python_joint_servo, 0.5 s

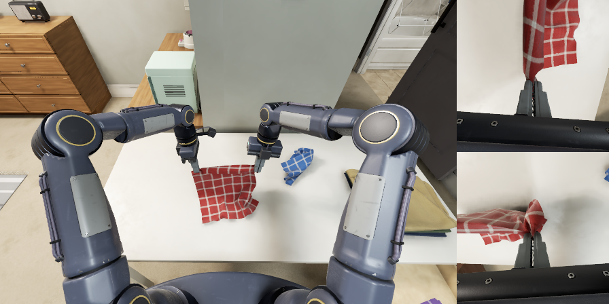R joints 3 50 20 78 -25 70 27, 514 -108 959, -21 14 -97, -3 -99 -14, 2. L joints 7 53 25 76 -31 71 -62, 523 121 945, -21 -13 -97, -98 0 21, 2. Torso joints 565. Base. Head 0 49. Camera 53 0 1576, 66 0 -75, 0 -100 0
right.servo_j([0.048, 0.876, 0.344, 1.368, -0.444, 1.221, 0.477])
right.gripper.move(0.002)
left.servo_j([0.130, 0.928, 0.436, 1.334, -0.541, 1.248, -1.078])
left.gripper.move(0.002)
torso.move(0.565)
base.move(0.000, 0.000, 0.000)
head.move(0.001, 0.849)

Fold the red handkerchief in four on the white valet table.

right.servo_j([0.042, 0.980, 0.324, 1.227, -0.466, 1.223, 0.435])
right.gripper.move(0.000)
left.servo_j([0.113, 1.035, 0.417, 1.173, -0.565, 1.262, -1.129])
left.gripper.move(0.000)
